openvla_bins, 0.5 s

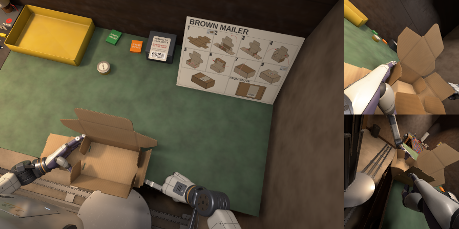R 1 266 862, -4 31 95, -89 -45 11, 0, tips 27 83 87, 29 145 94, 5 41 64, -10 38 59, -21 37 54. L -327 166 935, 96 27 1, -25 92 -30, 96, tips -19 27 106, 26 -138 103, 5 -143 112, -16 -136 107, -31 -125 83. Base. Camera 1871, 1 -33 -94

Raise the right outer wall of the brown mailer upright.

108 96 131 124 124 93 0 128 128 128 132 122 136 128 128 128 128 128 128 128 128 128 128 128 128 128 128 128 255 128 128 129 128 128 128 128 128 128 128 128 128 128 128 128 128 128 128
